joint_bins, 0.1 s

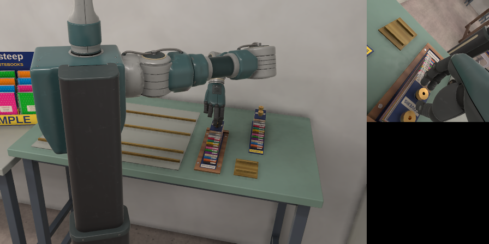R joints 90 81 -109 88 -74 104 23, 335 -466 89, 1 2 -100, -95 31 0, 26, tips 15 26 125, 24 67 126, 6 67 125, -10 40 66, -22 39 60. Torso joints 742. Base. Camera -854 7 768, 84 -24 -48, -25 -97 4

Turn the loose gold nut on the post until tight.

127 128 129 142 107 131 103 68 128 128 128 128 128 128 128 128 128 128 128 128 128 128 128 128 128 128 128
